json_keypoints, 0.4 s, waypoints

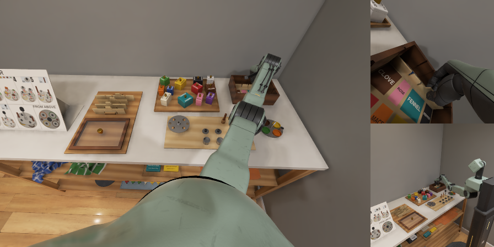R 921 -270 62, 14 -32 -94, 98 20 8, 2, tips 19 45 149, 31 67 150, 9 67 150, -13 43 77. Base. Head 11 53. Camera 103 14 623, 59 12 -80, 20 -98 0
{"arm": {"points": [903.6, -231.6, 174.2, 910.1, -272.2, 60.9, 931.9, -267.7, 62.7], "thumb": [19.5, 45.4, 148.5], "index": [30.6, 67.0, 150.0], "middle": [8.8, 66.6, 149.9], "ring": [-13.3, 43.4, 76.9]}, "base": [0.0, 0.0, 0.000], "head": [0.199, 0.921]}

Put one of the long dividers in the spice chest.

{"arm": {"points": [901.3, -220.0, 232.3, 901.1, -262.0, 118.5, 936.7, -254.7, 121.5], "thumb": [19.5, 38.0, 148.3], "index": [30.6, 73.3, 150.0], "middle": [8.8, 74.0, 150.0], "ring": [-13.3, 46.5, 78.9]}}
